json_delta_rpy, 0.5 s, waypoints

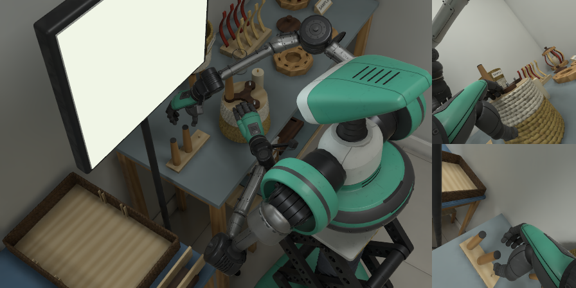R 565 104 164, -1 -1 -100, 87 50 -1, 47, tips 15 16 124, 21 78 125, 4 77 125, -12 79 122, -28 80 109. L 442 -79 115, 64 -42 -65, -59 28 -76, 78, tips 15 0 124, 21 -93 125, 4 -94 125, -12 -94 121, -28 -95 107. Base. Camera -350 832 1506, 45 -43 -78, -72 -69 -4

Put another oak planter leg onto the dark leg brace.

{"right": {"position": {"x": -1.2, "y": 0.3, "z": -30.1}, "rotation": {"roll": 0.0, "pitch": 0.1, "yaw": 0.0}, "grip": 0.49, "thumb": {"thumb_x": 0.1, "thumb_y": -0.2, "thumb_z": -0.1}, "middle": {"middle_x": 0.0, "middle_y": 0.1, "middle_z": -0.1}, "ring": {"ring_x": 0.0, "ring_y": -0.2, "ring_z": 0.0}, "little": {"little_x": 0.0, "little_y": -0.1, "little_z": 0.0}}, "left": {"position": {"x": 0.5, "y": 0.6, "z": -5.9}, "rotation": {"roll": 0.4, "pitch": 1.1, "yaw": -0.1}, "grip": 0.65, "thumb": {"thumb_x": 0.1, "thumb_y": 0.5, "thumb_z": 0.6}, "index": {"index_x": 0.0, "index_y": 2.0, "index_z": 0.0}, "middle": {"middle_x": 0.0, "middle_y": 9.9, "middle_z": -1.0}, "ring": {"ring_x": 0.4, "ring_y": 0.0, "ring_z": 0.1}}, "base": {"forward": 0.1, "left": 0.0, "turn_left": 0.0}}
